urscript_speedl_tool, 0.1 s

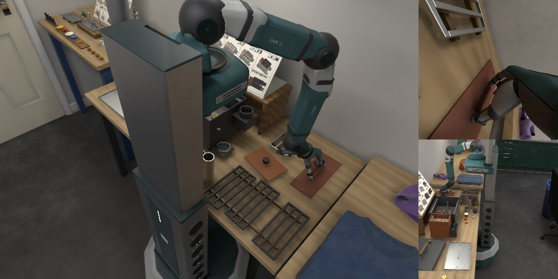R 460 899 724, 36 86 -36, 71 0 70, 53, tips 15 1 124, 15 93 125, 6 43 74. Base. Camera 1658, 1 70 71, 100 -1 0

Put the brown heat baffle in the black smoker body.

speedl(in_tool([0.000, 0.000, 0.000, 0.00, 0.00, 0.00]), a=5)
rq_move(136)
set_thumb([0.000, 0.000, 0.000])
set_index([0.000, 0.000, 0.000])
set_middle([0.000, 0.000, 0.000])
set_base([0.000, 0.000, 0.00])
